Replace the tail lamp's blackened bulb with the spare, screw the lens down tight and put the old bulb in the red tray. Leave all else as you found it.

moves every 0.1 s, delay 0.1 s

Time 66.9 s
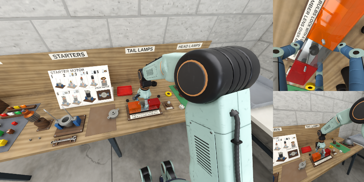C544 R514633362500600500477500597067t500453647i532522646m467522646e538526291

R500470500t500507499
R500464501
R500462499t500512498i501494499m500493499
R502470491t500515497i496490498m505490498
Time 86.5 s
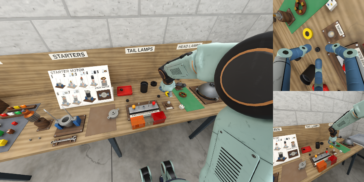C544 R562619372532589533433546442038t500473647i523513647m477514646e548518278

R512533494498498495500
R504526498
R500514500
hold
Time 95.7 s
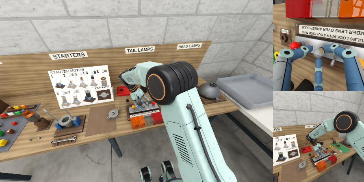C544 R514635359547588491414548517032t500476646i521512646m479512646e524538300

R500500498500478500500t500499501
R500500498500478501500
R500500498500478501500
R500499499500478500500
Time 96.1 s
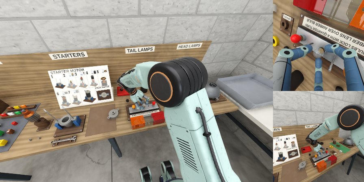C544 R514635359548588505413548491034t500475647i522513647m479512646e525534295

R500499499500478500500
R500500498500479500500
R501500498500482500500
R501500499500488500500t500506500i496497500m503498501
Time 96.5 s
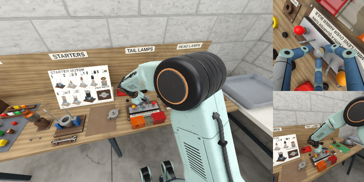C544 R514635359544588520420548463034t500475647i522513647m479512646e527529290

R500500500500494500500
Rt500506500i495497500m504498501
R500500500t500502499i498499499m502499499
Rt500508497i492495496m509495496
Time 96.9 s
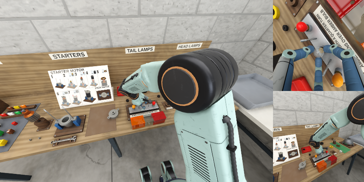C544 R514635358541588525425548454025t500480647i518510647m482511647e528527288

R500500500500503500500t500512495i487492493m513492493
R500500500500507500500t500511495i488493494m511493494
R499500501500511500500t500514493i484491491m515491491
R499501501500514500500t500513494i485492492m514492492
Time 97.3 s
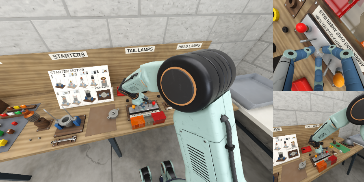C544 R514635358542588523423548458020t500482646i516509646m485509646e528528289

R499501501500516500500t500512494m513492493
R499500501500516500500t500514493i483491491m515491492
R500501501500516500500t500516492i481490489m517489490
R500501501500516500500t500518490i478490487m518488488
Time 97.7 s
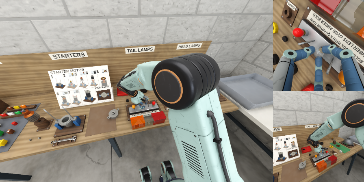C544 R514635359546588511415548479019t500483646i516508646m486509645e525532294

R499501501500516500500t500517491
R500501501500516500500m517488489
R500501500500516499500t500518490i477490486m518487488
R500501500500516499500
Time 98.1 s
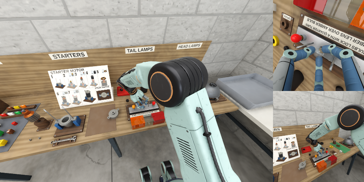C544 R514635359548588500412548500019t500483646i517507646m487510645e524536298

R500501500500516500500t500519490i475490486m518485488
R500501500500516500500i474490484m518485487
R500501500500513500500t500520489i473490484m519484487
R499501500500509500500m518484487
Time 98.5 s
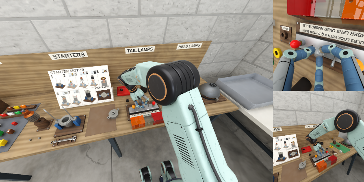C544 R514636359547588489415548520019t500483646i517507646m487510644e524540301

R499499499500505500500i473491484
R499497499
R499497499500501500500m516483488
Rt501519490i473492484
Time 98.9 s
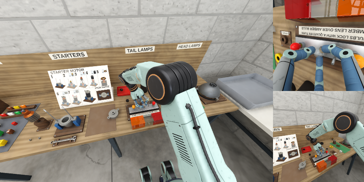C544 R515635359546588486416548525018t500483646i517507646m487510644e524540302

hold
Rt501518491i474493485m515482489
hold
R499498499t501517491i474494486m514482489
R499499499t501513493i480495490m510486492
Rt500504498i493498497m504495498
Rt500499500i501500500m499500500
Rt500497500i503502500m498501500
Rt500496500i504503500m496502500
hold
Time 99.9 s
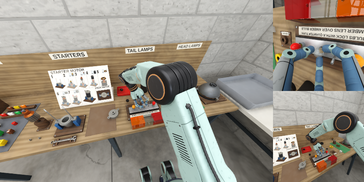C544 R514635359546588486416548525024t500480646i519508646m485512645e524540302

Ri502501500
Rt500497500i501501500m498500500
Ri500502500m497500501
hold
R500501500t500499500m497500501
hold
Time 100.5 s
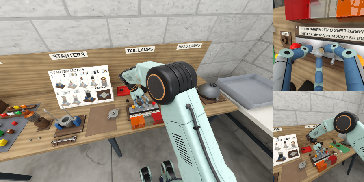C544 R514635359546588486416548525032t500476646i521512646m480513646e524540302

R500500500
R500498500
R500490500
R500480500
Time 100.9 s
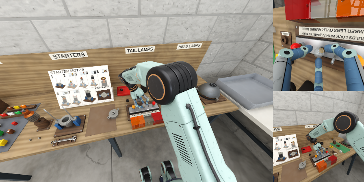C544 R514633359546588486416548525033t500475646i521512646m479513646e524539301

R500471500
R500467499502502501500t500493500i506504500m494503500
R502475492506509503500t500481500i516510500m484509500
R505486485510517506500t500471500i526515500m474514500
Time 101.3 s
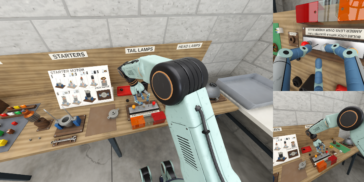C544 R515621357543589487417545532046t500468647i527515646m473516646e527533296

R508494478514526509500t500475500i523513500m477513500
R509499473516533512500
R509501470515536514500
R509502470513537514500
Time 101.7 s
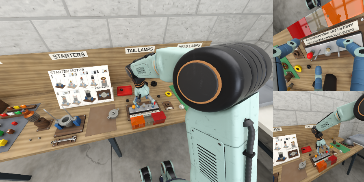C544 R518621347522597493436520574096t500444647i549528646m451528647e538521282

R509504472510536514500
R508507475507532514500
R505512483504521510500
R503515491502511505500
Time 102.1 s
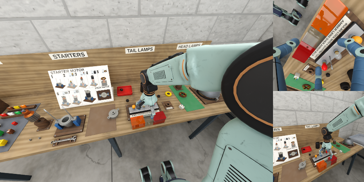C544 R520624337501600500473500596098t500443647i549528646m451528646e545515269

R501511497
hold
R500501500500500500500
R500500500
R500501500
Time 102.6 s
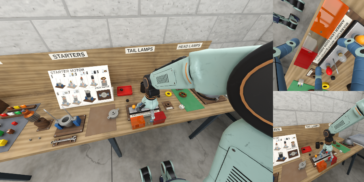C544 R521627336500600501477499597098t500443647i549528646m451528646e545515269

R500508500
R500517500
R500523500
R500525500
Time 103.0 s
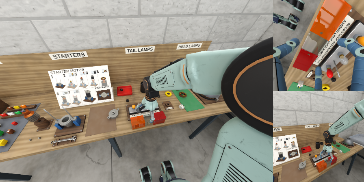C544 R520632336500600500477500597098t500443647i549528646m451528646e544516273

R500523500
R500518500
R500510499
hold
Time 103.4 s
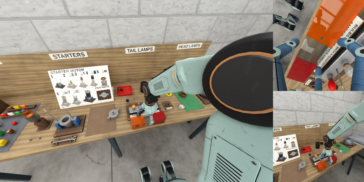C544 R520641336500600500477500597098t500443647i549528646m451528646e542518278

R500500500
Rt500507500i494497500m506497500
Rt500513500i489494500m511494500
Ri489494500m511494500
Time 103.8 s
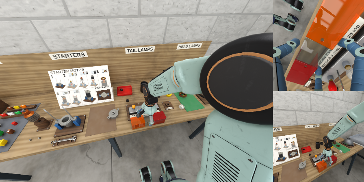C544 R520641336500600500477500597087t500449647i545526646m455526646e542518278

Rt500501500i497498500m503498500
Rt500503499i493496499m507496499
Rt500511498i486491497m514491497
Rt500515497i480488495m519488495
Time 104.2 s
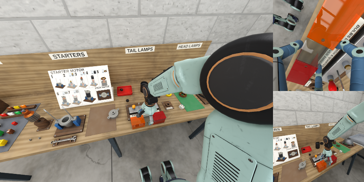C544 R520641336500600500477500597072t500453646i536522646m464522646e542518278

Rt500515497i485490496m515490496
Rt500523496i485487496m515487496
Rt500518497i494489498m506490498
Rt500514498i499491500m500491500
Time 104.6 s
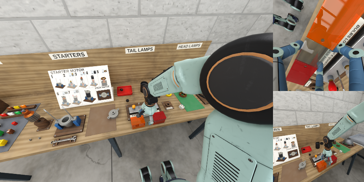C544 R520641336500600500477500597062t500454646i529521645m471521645e542518278

R500498500t500509499i499495500m500495500
R500489500t500508499i501496500m499497500
R500478500t500507499i502497500m498497500
R500464500t500506499i503497500m497498500
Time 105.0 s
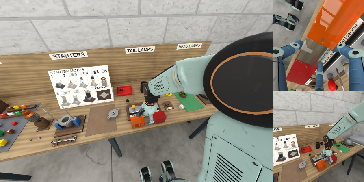C544 R521638336500600500477500597065t500453647i530522646m470522646e543518276

R500453501t500505500i503498501m496498501
R499451504
R497454510499500500500t500505500i503498501m496498501
R494469523t500504500i503498500
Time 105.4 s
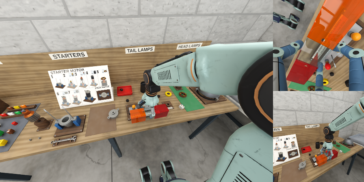C544 R520616338500600500477500597068t500453647i532523647m468522646e547514266

R492484536m497498500
R490496544i503498500
R490501546t500507499i500496499m500497499
R492502538t500510498i495494498m505494498
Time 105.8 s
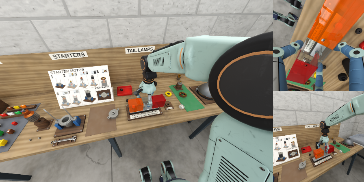C544 R516612355500600499477501597069t500453647i533522646m466523646e542519279

R495502525t500513498i492492498m508492498
R497501512t500512498
Rt500510499i495494499m505494499
R500499500t500508499i498495499m502495499
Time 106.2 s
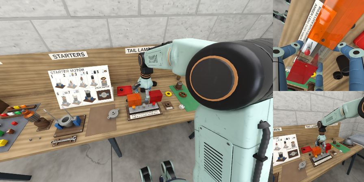C544 R514613362500600500477500597067t500454647i532522646m468522646e540522285

Rt500507499i500496500m500496500
R500501500t500506499i501497500m498497500
R500511500t500505499i502497500
R500522500i501497500m499497500
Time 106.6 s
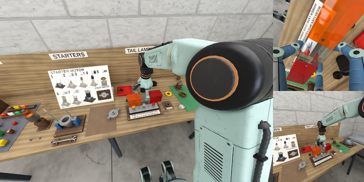C544 R514615362500600500477500597068t500453647i533522646m467522646e540523285

R501530500t500508499i498495499m502496499
R501533500t500511499i494493499m506494499
R500528499i494493498m506493498
R500521500m505494499
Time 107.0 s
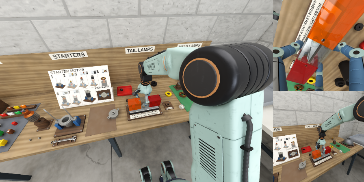C544 R515628362500600500477500597067t500454647i532522646m468522646e539525289

R500515500t500508499i498495499m502495499
R500511500t500507499i500496500m500496500
R500509500t500506499i501497500m499497500
R500508499
